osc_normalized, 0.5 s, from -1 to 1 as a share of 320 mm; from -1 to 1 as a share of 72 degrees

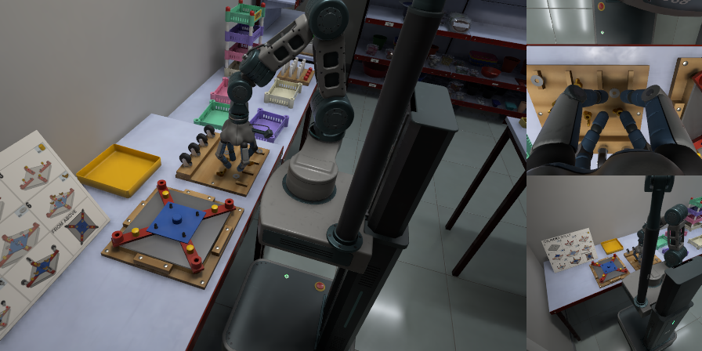R 311 -79 62, 0 0 -100, 71 70 0, 35, tips 0 -27 157, 27 0 158, 0 27 158, -28 0 157. Base. Camera 24 777 754, 17 -75 -63, -95 -29 9

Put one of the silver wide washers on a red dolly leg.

[-0.002, 0.002, -0.068, 0.000, 0.000, 0.000, 0.79, 0.000, 0.035, -0.006, -0.047, 0.000, -0.012, 0.000, -0.045, -0.013, 0.042, 0.000, -0.010, 0.000, 0.000, 0.000]
